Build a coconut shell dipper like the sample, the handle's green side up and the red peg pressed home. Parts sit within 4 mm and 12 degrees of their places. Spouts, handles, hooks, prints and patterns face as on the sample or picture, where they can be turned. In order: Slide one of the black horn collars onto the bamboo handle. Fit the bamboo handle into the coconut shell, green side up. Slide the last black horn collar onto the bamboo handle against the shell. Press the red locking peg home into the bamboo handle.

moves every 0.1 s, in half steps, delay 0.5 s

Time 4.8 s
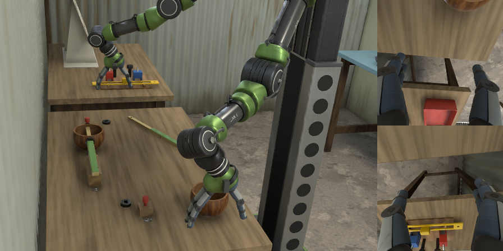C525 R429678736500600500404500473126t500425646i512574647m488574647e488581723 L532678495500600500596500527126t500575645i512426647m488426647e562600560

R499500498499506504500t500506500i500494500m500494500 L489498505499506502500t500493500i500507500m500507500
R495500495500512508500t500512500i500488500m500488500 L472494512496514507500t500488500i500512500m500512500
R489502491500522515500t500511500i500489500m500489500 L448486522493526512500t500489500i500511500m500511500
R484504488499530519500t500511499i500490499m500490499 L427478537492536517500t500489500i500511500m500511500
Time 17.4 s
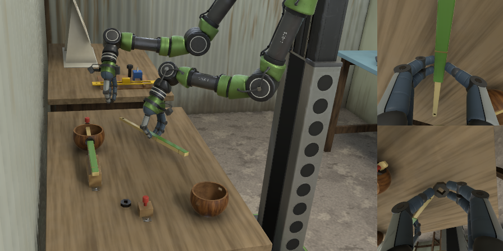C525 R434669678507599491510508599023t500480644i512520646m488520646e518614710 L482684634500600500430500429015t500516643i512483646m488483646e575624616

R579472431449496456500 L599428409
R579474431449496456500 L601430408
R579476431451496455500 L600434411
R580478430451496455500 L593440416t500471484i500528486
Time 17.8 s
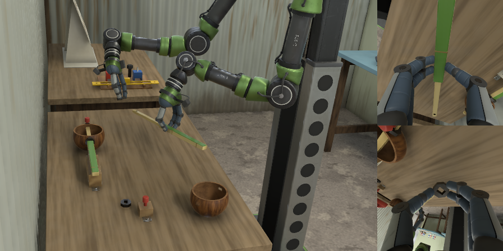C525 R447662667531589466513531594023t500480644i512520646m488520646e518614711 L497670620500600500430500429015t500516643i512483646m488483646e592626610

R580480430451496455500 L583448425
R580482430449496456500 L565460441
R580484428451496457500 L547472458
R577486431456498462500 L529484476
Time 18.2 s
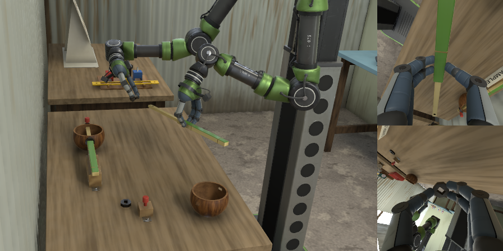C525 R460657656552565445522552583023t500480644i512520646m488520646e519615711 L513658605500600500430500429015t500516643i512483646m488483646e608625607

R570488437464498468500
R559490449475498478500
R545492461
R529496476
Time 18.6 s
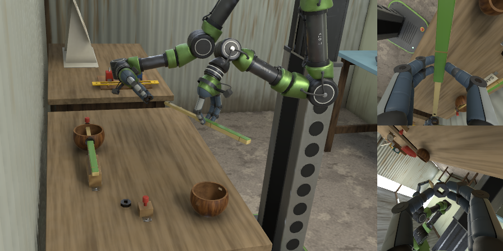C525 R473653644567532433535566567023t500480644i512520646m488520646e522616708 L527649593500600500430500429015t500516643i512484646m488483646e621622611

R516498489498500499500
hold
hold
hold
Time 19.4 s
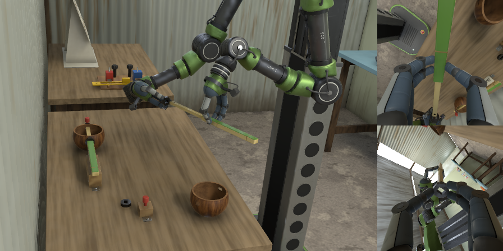C525 R489649630572500430549571551023t500480644i512520646m488520646e528618703 L531647590500600500430500429015t500516643i512484646m488483646e623622613

L501500502
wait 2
L502498501
hold
R502498499
R505496496500500506500
R509492494499500511500
R514492490499500513500
R517494487499500511500
R519496486
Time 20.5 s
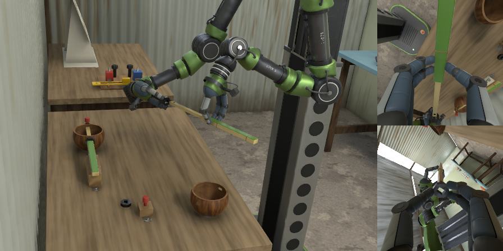C525 R489649630572500430549571551023t500480644i512520646m488520646e528618703 L530647590500600500430500429015t500516644i512484646m488484646e623622613

R519498485
R517498485
R519500485
R522500482
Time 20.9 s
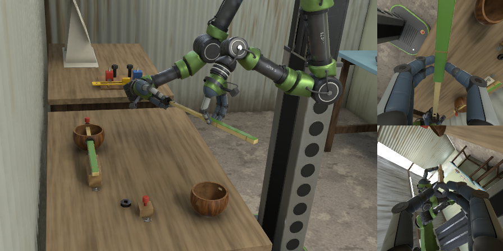C525 R490649629571504430545573550023t500480644i512520646m488520646e529618703 L530647590500600500430500429015t500516644i512484646m488484646e623622613

R529500476
R533500470
R535498468
R536500465
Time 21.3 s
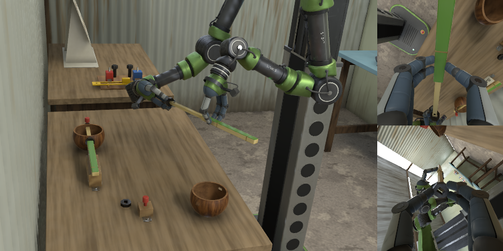C525 R493648626571505430544575550023t500480644i512520646m488520646e532619703 L530647590500600500430500429015t500516644i512484646m488484646e623622613

R534500466
R531500471
R525500477
R521500484
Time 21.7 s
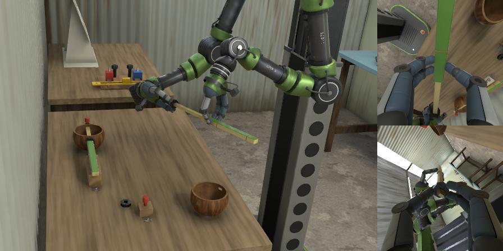C525 R497649622571505430544575550023t500480644i512520646m488520646e535620702 L530647590500600500430500429015t500516644i512484646m488484646e623622613

R515498488
R511498493
hold
Lt500472485i500528485
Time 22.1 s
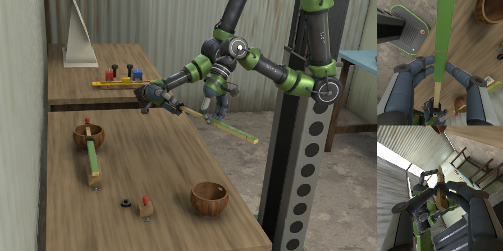C525 R502649617572505430544574550023t500480644i512520646m488520646e538621701 L530647590500600500430500429015t500516644i512484646m488484646e623622613

hold
hold
hold
hold
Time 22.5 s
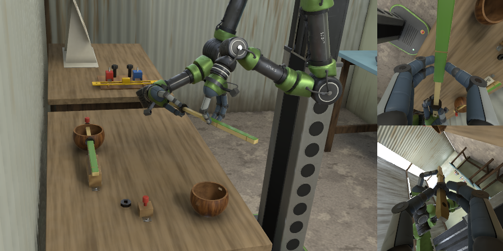C525 R504649614571505430544575550023t500480644i512520646m488520646e540622701 L530647590500600500430500429015t500516644i512484646m488484646e623622613

hold
R501500504
Rt500517494i500483493
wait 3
Rt500509497i500492497m500492497
R501498502t500501500i500500501m500500501
R499498502t500499500i500501500m500502500
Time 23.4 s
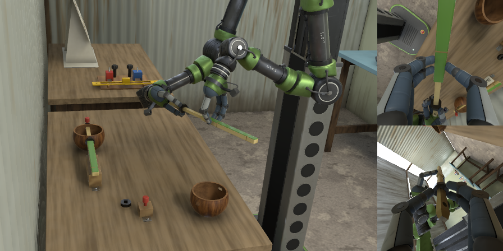C525 R504649615571505430544575550023t500480645i512520646m488520646e540622701 L530647590500600500430500429015t500516644i512484646m488484646e623622613

R497498505t500498500i500502500m500503500
R497498505t500497499i500503499m500503499
R496498509t500492500i500508500m500508500
R486498518t500484500i500518500m500517500
R473498530t500477501i500523500m500523500
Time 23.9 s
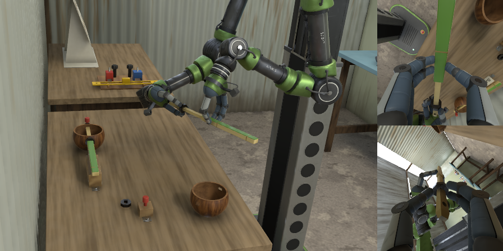C525 R504649615571505430544574550025t500479645i512521646m488520646e540622701 L530647590500600500430500429015t500516644i512484646m488484646e623622613

R452498551t500474500i500526500m500526500
R435498567502498501500t500473500i500527500m500526500 Lt500472486m500528485
R429498559514494513500t500473500i500527500m500526500
R436496538526488526500t500484501i500515501m500516501
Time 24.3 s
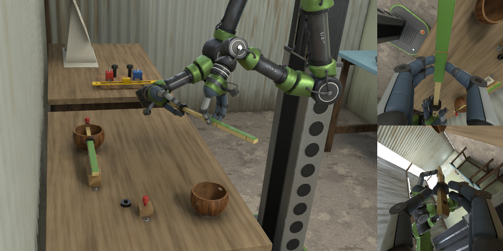C525 R504649615571505430544575550033t500475645i512525646m488525646e539622701 L530647590500600500430500429015t500516644i512484646m488484646e623622613

R449496510537482538500t500489499i500510499m500511499
R462498490543478542500
R471500477545478544500
R476502471546478546500
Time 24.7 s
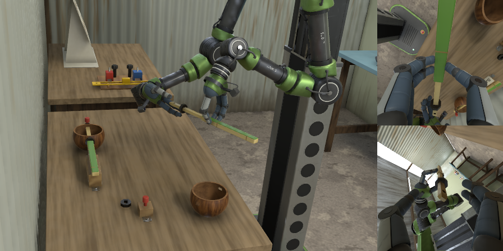C525 R497649622571505430544574550092t500445646i512554647m488554647e535620702 L531647590500600500430500429015t500516644i512484646m488484646e623622613

R478506473546480546500i500501500
R482512478546480546500
R488514495548480545500
R499514511548480545500
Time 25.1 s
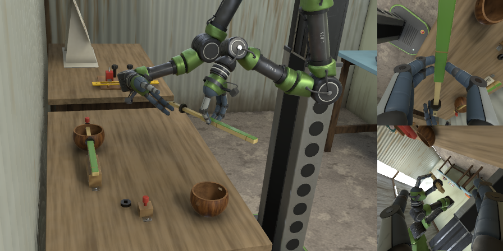C525 R487649626574529439526571566126t500426646i512572647m488573647e527617701 L530647590500600500430500429015t500517644i512484646m488484646e623622613

R506514523546478546500
R510514528546478546500
R512516528545480544500
R511518526542482540500
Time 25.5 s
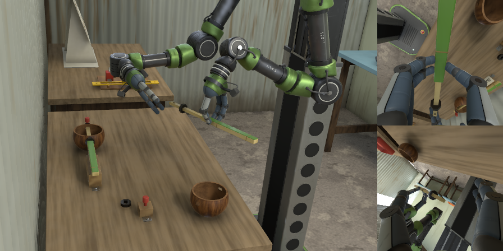C525 R483651622569561460501555584126t500425645i512574646m488573647e522614696 L530647590500600500430500429015t500517644i512484646m488484646e623622613

R510522520534486532500
R508522514523488523500
R505516509512492513500
R504508505506496507500
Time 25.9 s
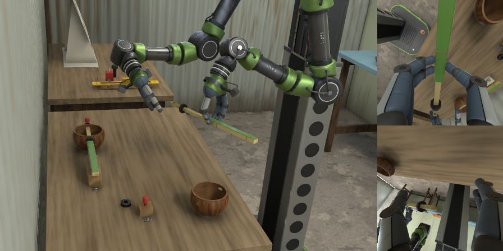C525 R483655625553584487479528594126t500425645i512574646m488574647e524614692 L530647590500600500430500429015t500517644i512484646m488484646e623622613

hold
hold
hold
B500500501
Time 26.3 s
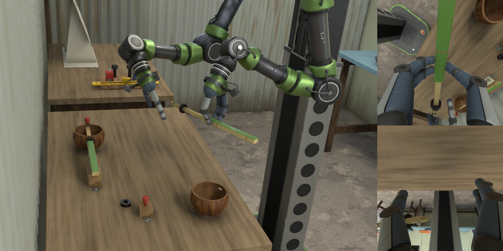C525 R484658629535593509467503594126t500425645i512574646m488574647e529615690 L531647590500600500430500429015t500517644i512484646m488484646e623622613

B501504507
B503512520
B505520535
B507528549
B508534560
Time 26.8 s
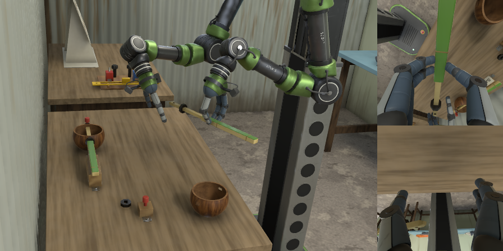C525 R484660629532594512465500594126t500425645i512574646m488574647e529616690 L530647590500600500430500429015t500517644i512484646m488484646e623622613

B509539568
B509542573
B509543576
B509542575
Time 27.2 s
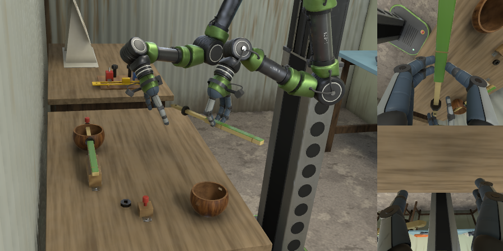C525 R486659620531594513460501592126t500425645i512574646m488574647e528616682 L535647583500600499434500425015t500517644i512484646m488484646e626622610

B508539570
B507535562
B506530552
B506522540
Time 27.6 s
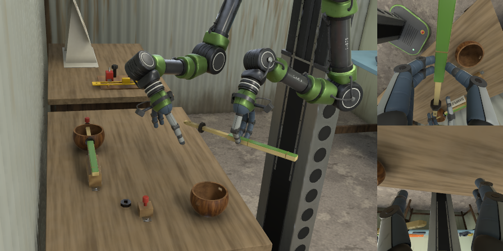C525 R498660582528594519443500582126t500425645i512574646m488574647e528616652 L553648555500600500450500414015t500517644i512484646m488484646e638622600

B504514526
hold
hold
hold
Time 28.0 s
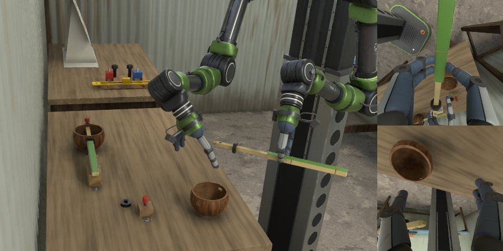C525 R520660546523594525428500569126t500425645i512574646m488574647e535616621 L580648531500600500468500405015t500517644i512484646m488484646e653622593

hold
hold
hold
hold
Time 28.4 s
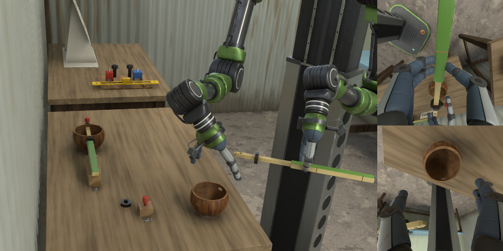C525 R531660533521594527422499563126t500425645i512574646m488574647e539616609 L592648523500600500476500403015t500517644i512484646m488484646e659622591

hold
hold
hold
R497516505
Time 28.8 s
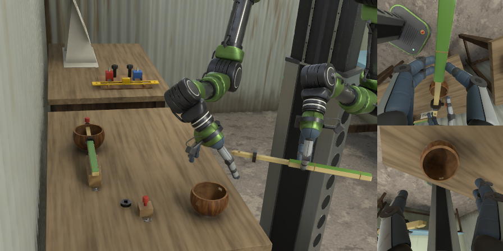C525 R530659534522594527422500563126t500425645i512574646m488574647e539616609 L591647524500600500476500403015t500517644i512484646m488484646e659622591

R493534504
R491558505
R491572505
R493582506
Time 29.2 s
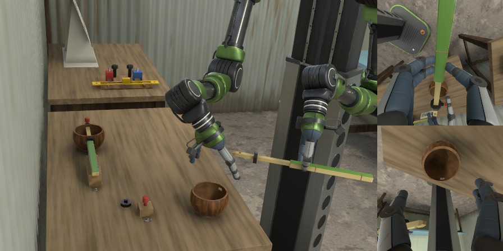C525 R531660534521594527422500563126t500425645i512574646m488574647e539616609 L591648523500600500476500403015t500517644i512484646m488484646e659622591

R497584505
R499576502
R501566502
R501552502
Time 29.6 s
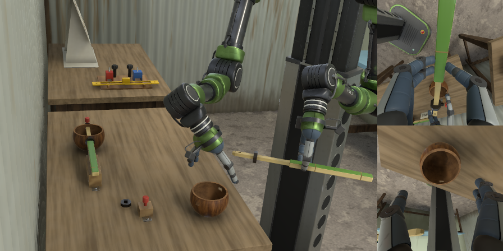C525 R530664534522594527422500563126t500425645i512574646m488574647e539616609 L591647523500600500476500403015t500517644i512484646m488484646e659622591

R501542502
hold
R501512502
hold
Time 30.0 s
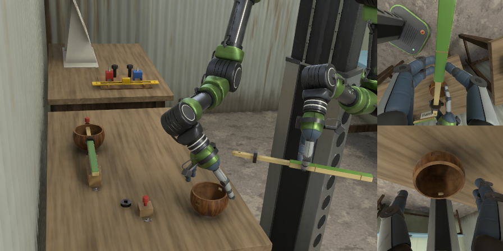C525 R529678535522594527422500563126t500425645i512574646m488574647e538615609 L591647523500600500476500403015t500517644i512484646m488484646e659622591

hold
hold
Rt500505500i500495500m500496500
Rt500513500i500487500m500488500
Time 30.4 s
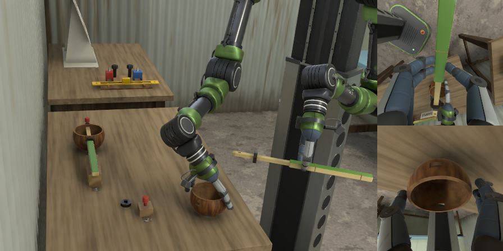C525 R529686535522594527422500563126t500425645i512574646m488574647e537615608 L591647523500600500476500403015t500517644i512484646m488484646e659622591

Rt500512500i500488500m500488500
Rt500512500i500489500m500489500
Rt500501500i500499500m500498500
Rt500510503i500492502m500494502
Rt500521503i500484503m500485503
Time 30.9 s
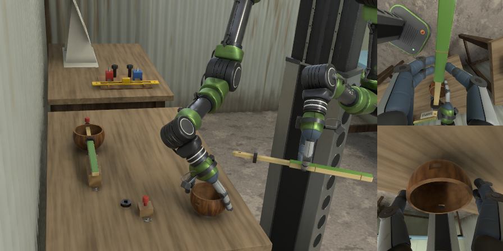C525 R529686534521594527422500563125t500428645i512570647m488571647e537615608 L591647523500600500476500403015t500517644i512484646m488484646e659622591

Rt500530502i500477503m500479503
Rt500528501i500477502m500478502
Rt500528501i500475502m500477502
hold
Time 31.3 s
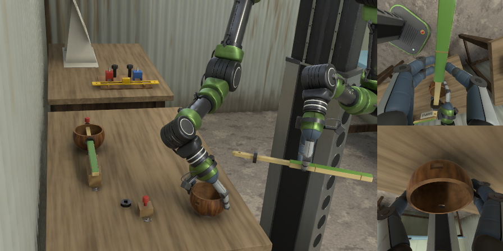C525 R529686535521594527422500563110t500436645i512563646m488563646e538615608 L591647523500600500476500403015t500517644i512484646m488484646e659622591

hold
R499482504500502500500
R496462507 L499498502
R477440523500510500500 L488502503
R455430541500518500500 L474506505500498500500
R424434564501530502500 L457514508500496500500
R397446580501540502500 L438520509502494499500
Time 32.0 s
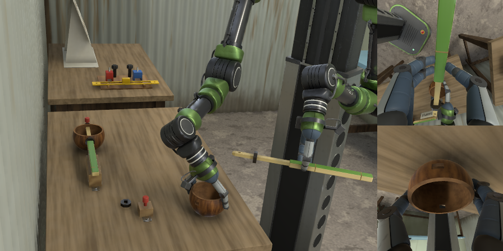C525 R529686534521594527422500563107t500439646i512563647m488562647e537615608 L591647523500600500476500403015t500517644i512484646m488484646e659622591

R378460583502546501500 L418526512502490499500
R363472577502548501500 L404530512504486499500
R356478556502548501500 L394534512503484497500
R349484533501548502500 L390536514504484499500
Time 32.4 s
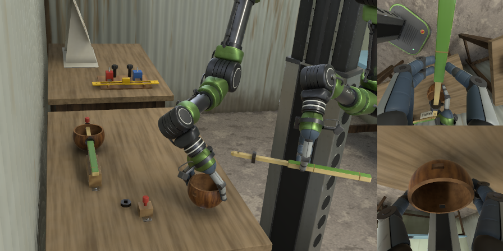C525 R526679537523594526425500566107t500439646i512563647m488562647e538617612 L589648523500600500476500403015t500517644i512484646m488484646e658622590

R348486498500550500500 L388536514504484499500
R352488468500550500500 L388534514504482499500
R364488435500550500500 L390532514504482499500
R381488414498548501500 L394530512504484499500
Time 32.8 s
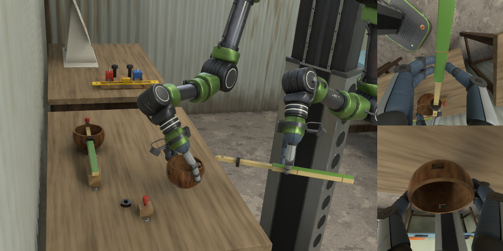C525 R507671549527594520444499583107t500439646i512563647m488562647e534619621 L578652525501600501481501402015t500517644i512484646m488484646e651625582

R409488401498542501500 L406526511504486499500
R440488400499534502500 L420522509504490499500
R478490421499522502500 L440514508
R510492445 L458508505501496502500
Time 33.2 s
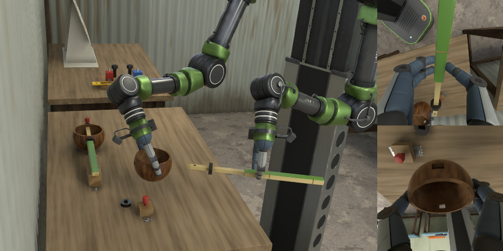C525 R482669550533594512469499595107t500439646i512563647m488562647e523615619 L559658526502600504491504400015t500517644i512484646m488484646e636626573

R521496471 L476502504501498502500
hold
hold
hold
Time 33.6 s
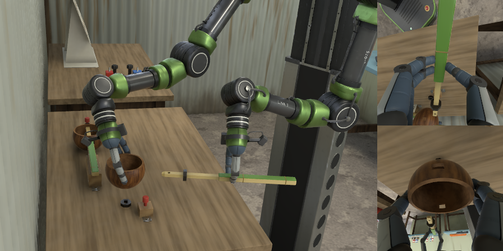C525 R465668535535594503494499600107t500439646i512563647m488562647e509602608 L542663528503600506499506400015t500517644i512484646m488484646e621625568

hold
hold
hold
hold
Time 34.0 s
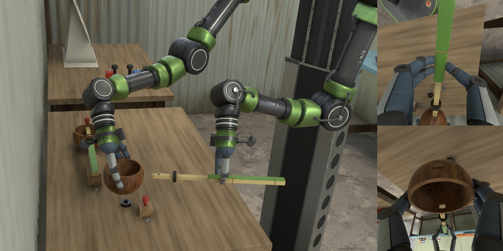C525 R466667528534594501499500600107t500439646i512563647m488562647e509600604 L536665529502600507501507400015t500517644i512484646m488484646e616624567

R504496501 L504498499
hold
R504496501
hold
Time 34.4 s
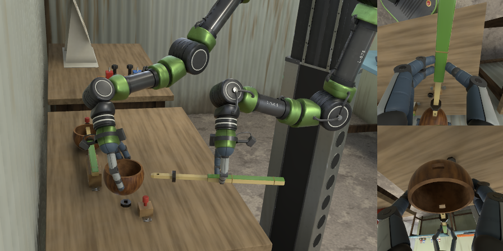C525 R466667528534594501498500600107t500439646i512563647m488562647e509600604 L536665529502600507501507400015t500517644i512484646m488484646e616624567

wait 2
R510498499502500499500
R518500497503500497500
R524500498
R527500499503500497500
R529498500
R529498500
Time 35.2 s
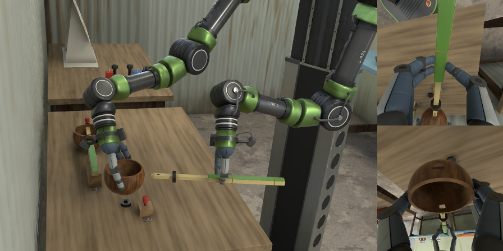C525 R466667528534594501498500600107t500439646i512563647m488562647e509600604 L536665528502600507501507400015t500517644i512484646m488484646e616624567

R534496501
R542496501 Lt500472487i500528485m500528485
R556496501
R568496500
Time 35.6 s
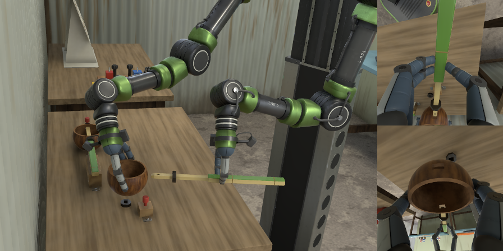C525 R469668527536593502498498600107t500439646i512563647m488562647e510601604 L536665528502600507501507400015t500517644i512484646m488484646e616624567

R577498502
R581498501 Lt500470485m500526487
R581498501
R579496499
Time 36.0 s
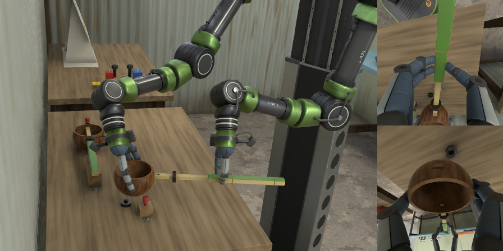C525 R474668528536593503499497600107t500439646i512563647m488562647e514604606 L536665528502600507501507400015t500517644i512484645m488484645e616624567

R566496501
R552496500
R538498502
R534498501
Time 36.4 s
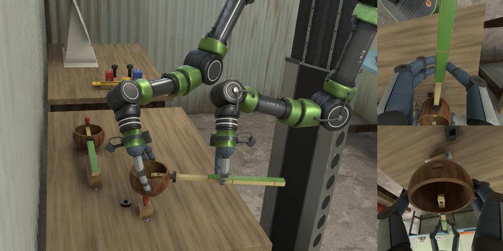C525 R486667528536593503499497600107t500439646i512563647m488562647e522610609 L536665528502600507501507400015t500518645i512485645m488485645e616624567

R532498502
R534498501
R538498502
R537496500
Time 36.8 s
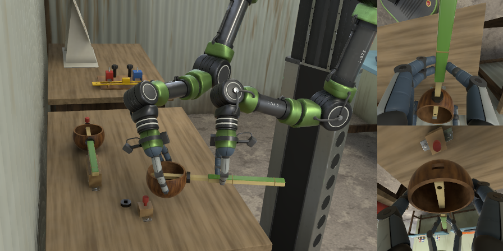C525 R497667528536593503499498600107t500439646i512563647m488562647e529615613 L536665528502600507501507400015t500518645i512485645m488485645e616624567

R534496501 Lt500469484i500526487
R527498501
R523498500
R519498501
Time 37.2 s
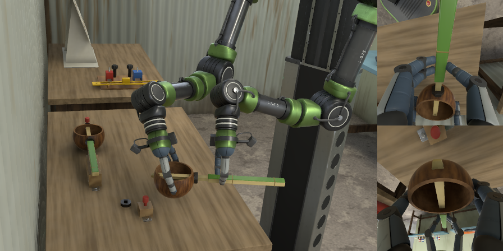C525 R502667528536593503499497600107t500439646i512563647m488562647e532616615 L536665528502600507501507400015t500518645i512485645m488485645e616624567

hold
L501498502
hold
hold
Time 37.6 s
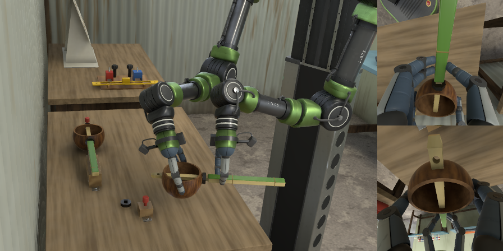C525 R508667528536593503498497600107t500439646i512563647m488562647e535618616 L536665528502600507501507400015t500518645i512485645m488485645e616624567

Rt500520501i500481502m500482502
Rt500507501i500494501m500494501
Rt500499500i500501500m500501500
Rt500498500i500502500m500502500
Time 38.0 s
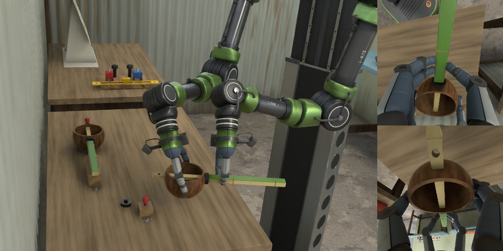C525 R509667528536593503499498600107t500439646i512563647m488562647e536618617 L537665528502600507501507400015t500518645i512485645m488485645e616624567

Rt500497500i500503500m500503500
Rt500496500i500504500m500504500
Rt500489500i500508500m500508500
Rm500507500
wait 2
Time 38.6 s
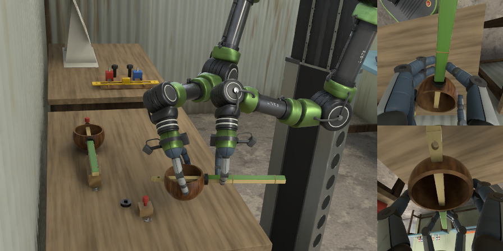C525 R510667528536593503498498600111t500437645i512565646m488564647e536618617 L536665528502600507501507400015t500518645i512485645m488485645e616624567

hold
hold
hold
hold
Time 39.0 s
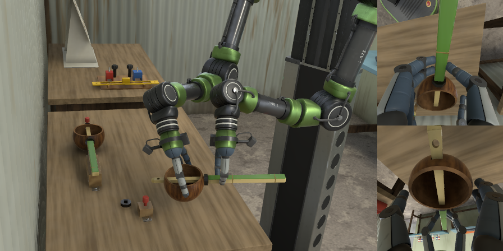C525 R510667528536593503498498600126t500425645i512574646m488573647e536618617 L536665528503600507501507400015t500518645i512485645m488485645e616624567

R502496501
R498486501
R494474500
R487466499
R488466501
R492474502
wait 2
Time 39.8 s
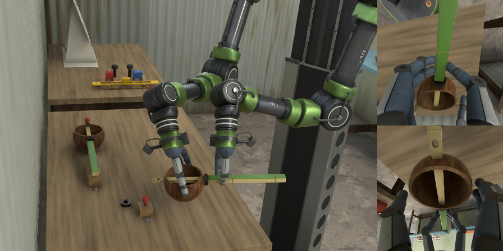C525 R510667528536593503498497600126t500425645i512574646m488574647e536618617 L536665528503600507501507400015t500518645i512485645m488485645e616624567

Lt500469483i500525488
hold
hold
R496486501t500509500i500491500m500492500
